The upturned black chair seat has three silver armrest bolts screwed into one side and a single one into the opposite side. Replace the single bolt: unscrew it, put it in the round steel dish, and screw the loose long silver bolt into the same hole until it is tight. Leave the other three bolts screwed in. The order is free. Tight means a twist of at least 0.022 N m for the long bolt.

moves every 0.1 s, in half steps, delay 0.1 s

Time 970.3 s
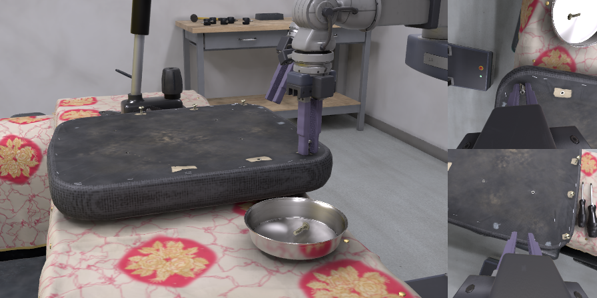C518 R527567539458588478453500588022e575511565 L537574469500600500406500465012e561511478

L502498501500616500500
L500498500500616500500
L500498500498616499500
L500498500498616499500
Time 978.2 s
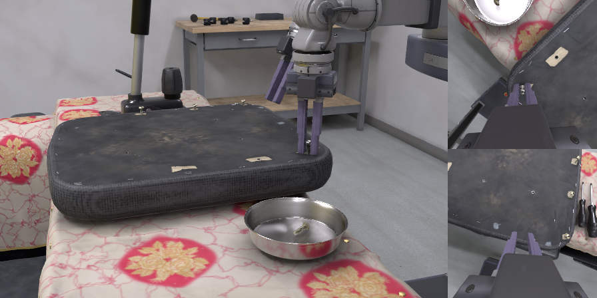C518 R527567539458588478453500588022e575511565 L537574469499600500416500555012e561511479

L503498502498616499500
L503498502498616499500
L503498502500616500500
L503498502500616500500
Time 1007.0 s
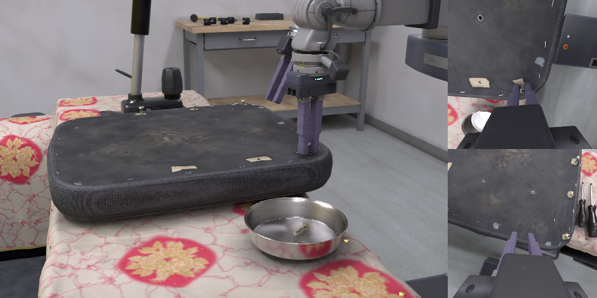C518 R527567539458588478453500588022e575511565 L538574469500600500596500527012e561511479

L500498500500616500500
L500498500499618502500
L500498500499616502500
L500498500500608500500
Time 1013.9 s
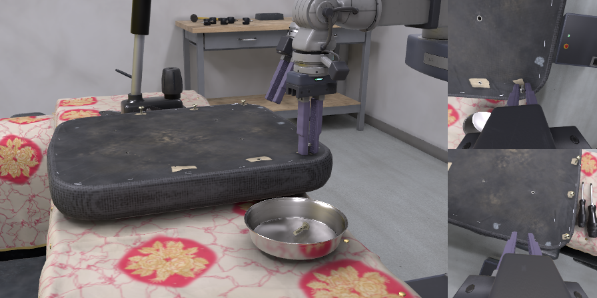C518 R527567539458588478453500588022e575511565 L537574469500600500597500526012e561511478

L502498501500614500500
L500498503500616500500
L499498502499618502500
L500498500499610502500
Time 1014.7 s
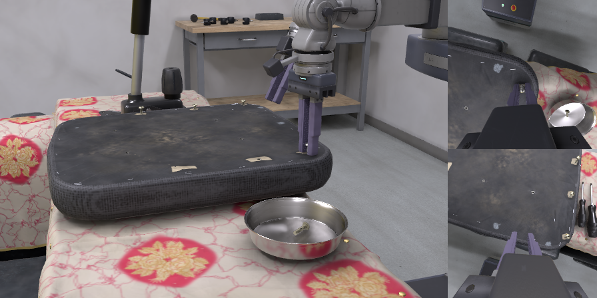C518 R527567539458588478453500588022e575511565 L538574469500600500555500417012e561511479

L500498500500500500505
L500498500500498500500
L502498501500488500500
L502498501500450500500
L499498502500410500500
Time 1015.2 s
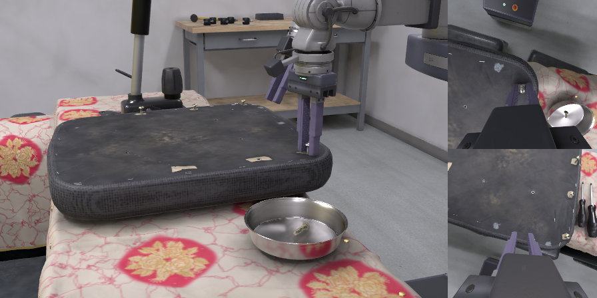C518 R527567539458588478453500588022e575511565 L538574469500600500567500425017e561511478

L499498502500388500500
L500498500500384500500
L502498501500384500500
L500498500500384500500
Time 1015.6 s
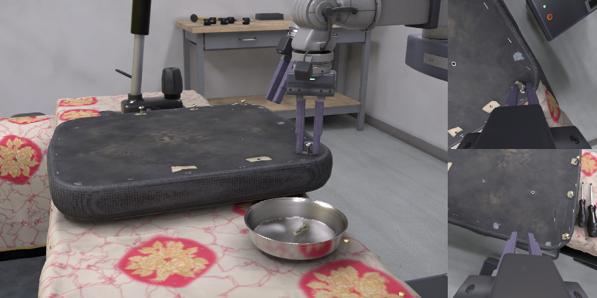C518 R527567539458588478453500588022e575511565 L537574469500600500600500497017e561511479

L500498500500384500500
L500498500500382500500
L502498501500384500500
L502498501500384500500
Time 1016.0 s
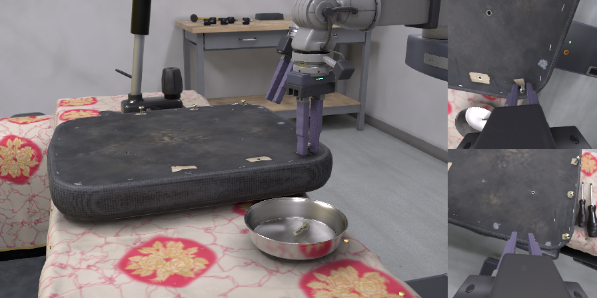C518 R527567539458588478453500588022e575511565 L537574469500600500569500573017e561511479

L500498500500384500500
L500498500500384500500
L500498500500382500500
L502498501500382500500
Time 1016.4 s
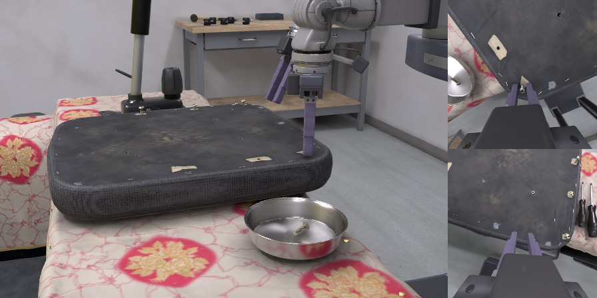C518 R527567539458588478453500588022e575511565 L537574469500600500492500600017e561511479

L502498501500384500500
L500498500502384501500
L500498500502384501500
L500498500500384500500
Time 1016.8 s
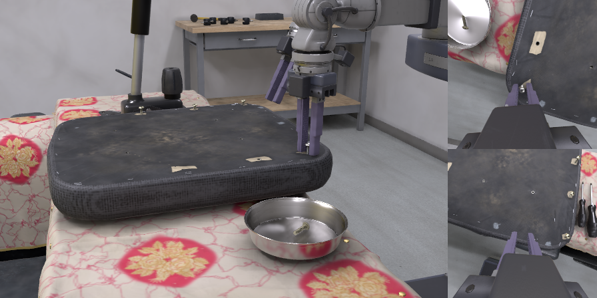C518 R527567539458588478453500588022e575511565 L537574469500600500421500561017e561511478

L502498501500384500500
L500498500500384500500
L500498500500384500500
L500498500500384500500
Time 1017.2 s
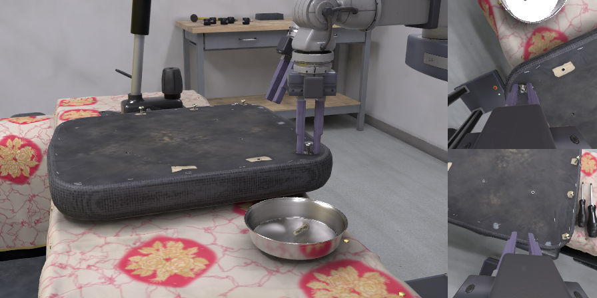C518 R527567539458588478453500588022e575511565 L537574469500600500401500483017e561511478

L502498501500384500500
L502498501500386500500
L500498500500386500500
L500498500499384502500
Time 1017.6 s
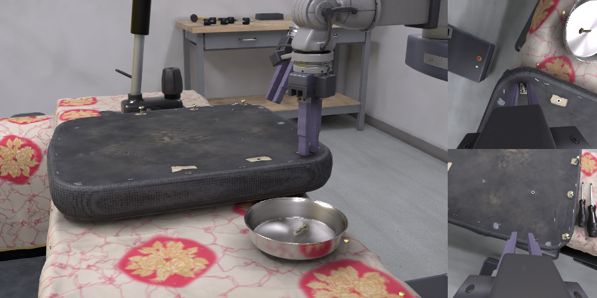C518 R527567539458588478453500588022e575511565 L538574469500600500446500416017e561511478

L500498500499382502500
L500498503500390500500
L499498502500430500500
L500498500
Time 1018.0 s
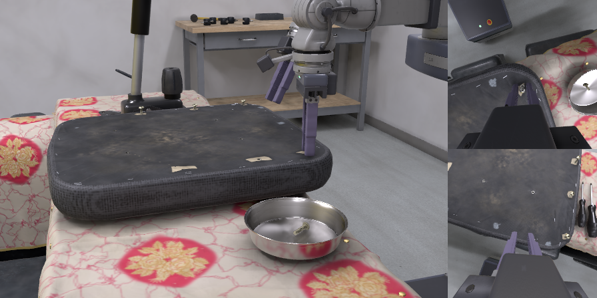C518 R527567539458588478453500588022e575511565 L537574469500600500514500401017e561511479

hold
hold
L502498501500502500493
L502498501500512500500
L500498500500550500500
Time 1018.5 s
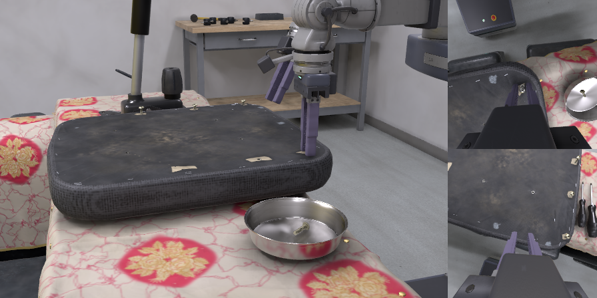C518 R527567539458588478453500588022e575511565 L538574469500600500515500401017e561511479

L499498502500590500500
L499498502500610500496
L499498502500616500500
L499498502500616500500
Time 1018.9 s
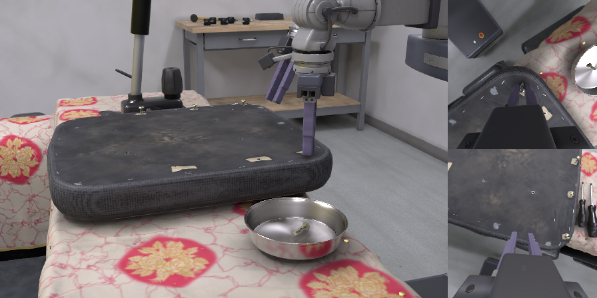C518 R527567539458588478453500588022e575511565 L538574469500600500453500412012e561511479

L499498502500616500500
L500498503500616500500
L500498503500618500500
L500498503500614500500
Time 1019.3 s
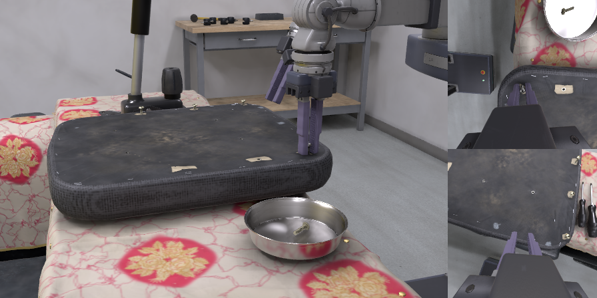C518 R527567539458588478453500588022e575511565 L538574469500600500403500475012e561511479

L500498503500616500500
L500498503500616500500
L502498501500616500500
L502498501500616500500
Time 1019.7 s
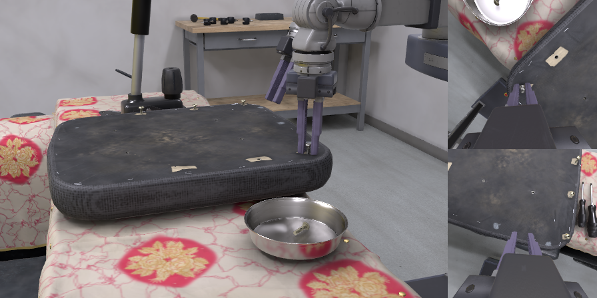C518 R527567539458588478453500588022e575511565 L537574469500600500416500554012e561511479

L502498501498618499500
L502498501498616499500
L502498501500618500500
L502498501500616500500
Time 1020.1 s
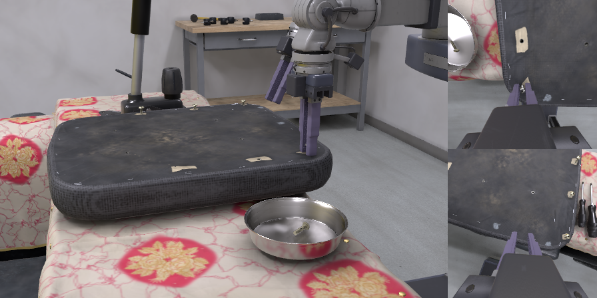C518 R527567539458588478453500588022e575511565 L537574469500600500484500599012e561511478

L502498501500616500500
L502498501500616500500
L502498501500618500500
L502498501499618502500
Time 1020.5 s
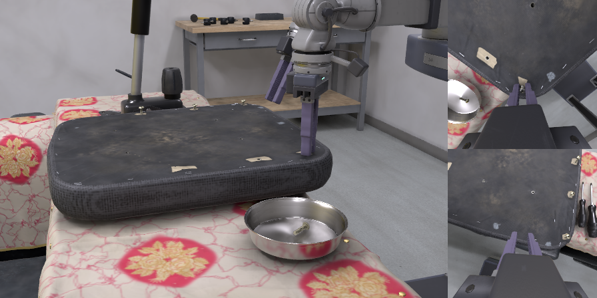C518 R527567539458588478453500588022e575511565 L537574469500600500562500578012e561511478

L500498500499618502500
L500498500498616499500
L502498501498614499500
L500498500500616500500
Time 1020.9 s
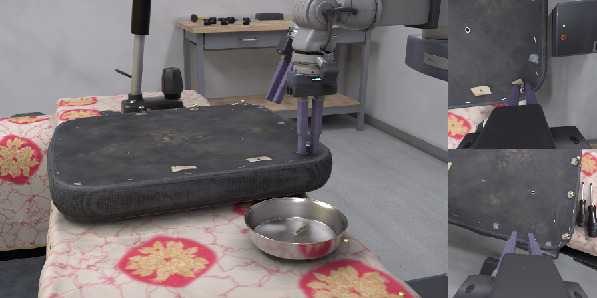C518 R527567539458588478453500588022e575511565 L538574469500600500600500506012e561511479

L500498500500618500500
L500498500500618500500
L500498500499608502500
L500498500500570503500
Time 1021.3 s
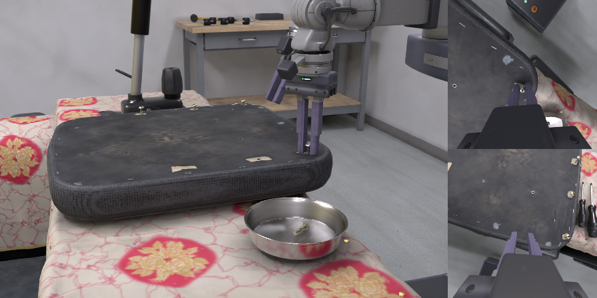C518 R527567539458588478453500588022e575511565 L538574469500600500572500430012e561511479

L500498500500526500500
hold
L502498501500500500500
hold
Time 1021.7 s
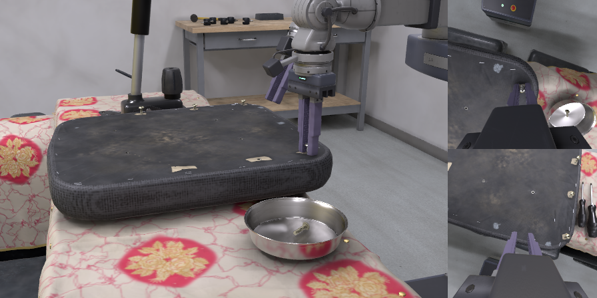C518 R527567539458588478453500588022e575511565 L538574469500600500556500417012e561511478

L500498500500500500510
L499498502500498500506
L499498502500488500500
L500498500500450500500
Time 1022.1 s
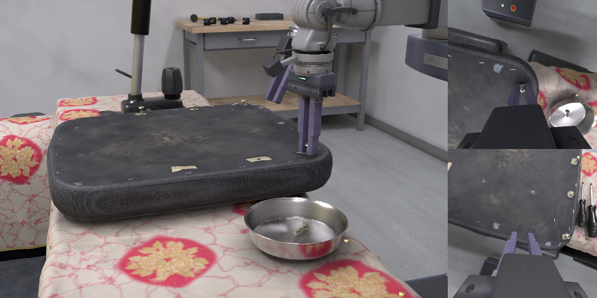C518 R527567539458588478453500588022e575511565 L538574469500600500557500418012e561511478

L502498501500410500500
L502498501500388500500
L502498501500384500500
L500498500500384500500
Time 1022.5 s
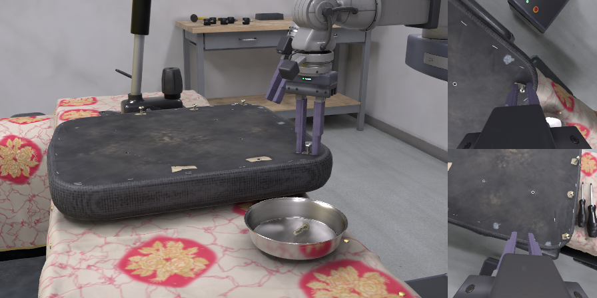C518 R527567539458588478453500588022e575511565 L538574469500600500595500467018e561511478

L500498500500386500500
L500498500500384500500
L502498501500384500500
L502498501500382500500
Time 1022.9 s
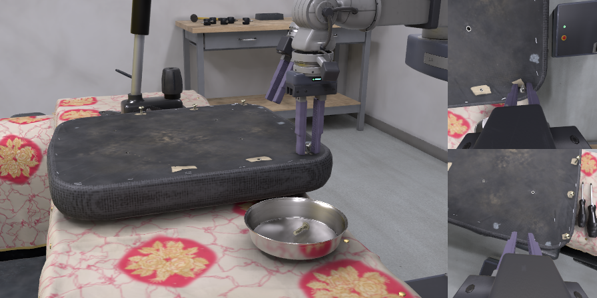C518 R527567539458588478453500588022e575511565 L537574469500600500588500548018e561511478

L500498500500386500500
L499498502500384500500
L500498500500384500500
L502498501500382500500
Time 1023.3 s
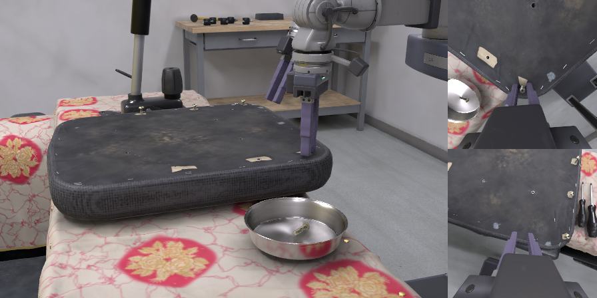C518 R527567539458588478453500588022e575511565 L537574469500600500524500597018e561511479

L502498501500384500500
L500498500500384500500
L500498500500382500500
L500498500502384501500
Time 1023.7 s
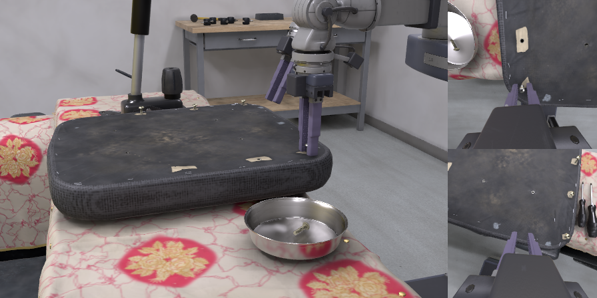C518 R527567539458588478453500588022e575511565 L537574469500600500444500583018e561511479

L502498501502384501500
L502498501500384500500
L500498500500384500500
L500498500500384500500
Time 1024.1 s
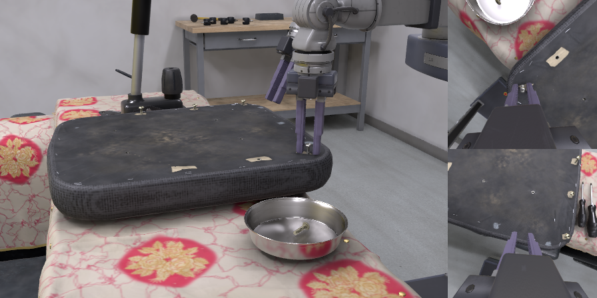C518 R527567539458588478453500588022e575511565 L538574469500600500401500514018e561511479

L500498500500384500500
L502498501500384500500
L500498500500386500500
L500498500500384500500
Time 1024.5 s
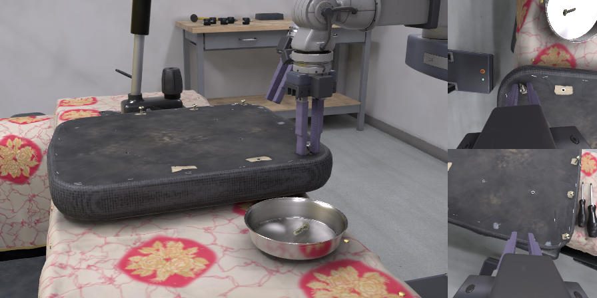C518 R527567539458588478453500588022e575511565 L538574469500600500423500436018e561511479

L500498500499384502500
L502498501499382502500
L500498503502392501500
L499498502502430501500
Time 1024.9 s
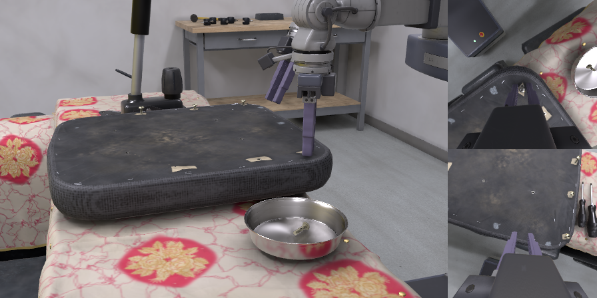C518 R527567539458588478453500588022e575511565 L538574469500600500495500400018e561511479

L500498500
hold
hold
L500498500500502500492
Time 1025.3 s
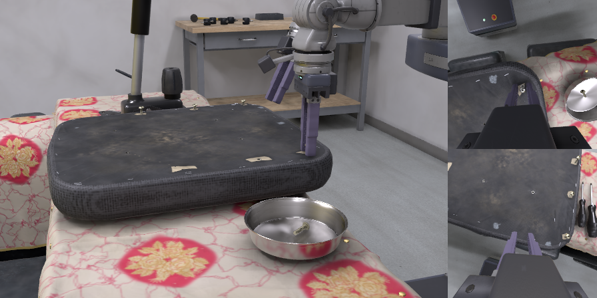C518 R527567539458588478453500588022e575511565 L537574469499600500516500401018e561511478

L500498500500512500500
L502498501498550499500
L502498501498590499500
L500498500500612500500
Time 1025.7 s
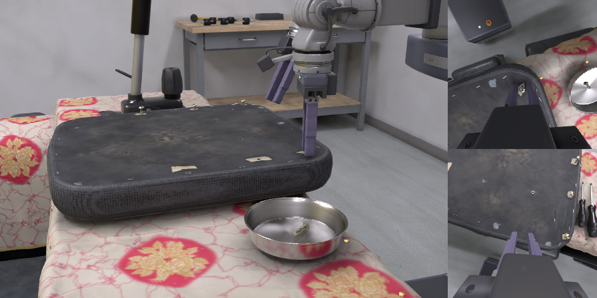C518 R527567539458588478453500588022e575511565 L538574469500600499482499402012e561511479

L500498500500614500500
L502498501500616500497
L502498501500616500500
L502498501500616500500
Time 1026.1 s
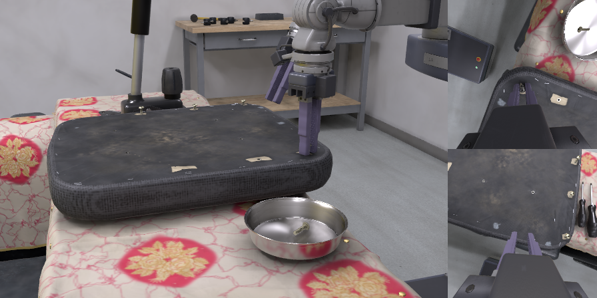C518 R527567539458588478453500588022e575511565 L538574469499600500415499447012e561511479

L500498500500616500500
L500498500498616499500
L500498500498616499500
L502498501500616500500
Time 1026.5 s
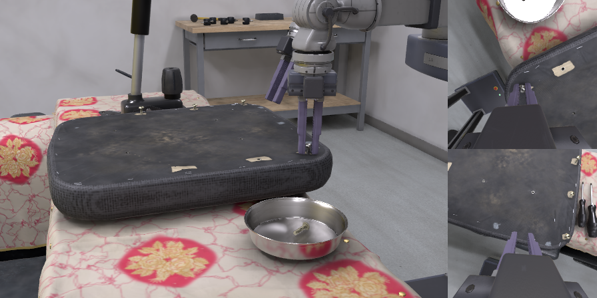C518 R527567539458588478453500588022e575511565 L538574469500600500404500526012e561511479

L502498501500616500500
L500498500500616500500
L500498500498616499500
L500498500498614499500
